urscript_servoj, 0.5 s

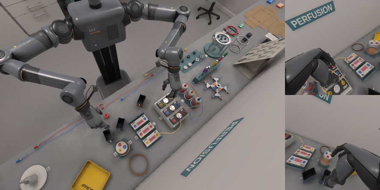R joints 60 87 -59 124 66 -54 67, 590 -212 1061, 1 22 -97, 100 -2 1, 44, tips 17 5 122, 27 87 122, 6 44 75, -13 40 67. L joints 56 77 -50 121 65 -62 67, 600 173 1069, 0 -26 -97, -100 -1 1, 32, tips 17 -23 124, 26 -71 125, 6 -71 124, -13 -40 66. Torso joints 665. Base. Camera 809 -140 1780, -33 23 -92, 46 89 6
servoj([1.0479, 1.5159, -1.0296, 2.1677, 1.1576, -0.9439, 1.1710]) # right
rq_move(138) # right
set_thumb([0.017, 0.005, 0.122]) # right
set_index([0.027, 0.087, 0.122]) # right
set_middle([0.006, 0.044, 0.075]) # right
set_ring([-0.013, 0.040, 0.067]) # right
servoj([0.9785, 1.3428, -0.8797, 2.1132, 1.1288, -1.0795, 1.1768]) # left
rq_move(170) # left
set_thumb([0.017, -0.023, 0.124]) # left
set_index([0.026, -0.071, 0.125]) # left
set_middle([0.006, -0.071, 0.124]) # left
set_ring([-0.013, -0.040, 0.066]) # left
set_torso([0.665])
set_base([0.000, 0.000, 0.0000])

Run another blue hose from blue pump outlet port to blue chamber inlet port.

servoj([0.9123, 1.7089, -1.0422, 2.2002, 1.1574, -0.7928, 1.0761]) # right
rq_move(216) # right
set_thumb([0.017, 0.026, 0.108]) # right
set_index([0.026, 0.068, 0.109]) # right
set_index([0.026, -0.072, 0.125]) # left
set_ring([-0.013, -0.040, 0.067]) # left
set_base([0.000, 0.000, -0.0004])
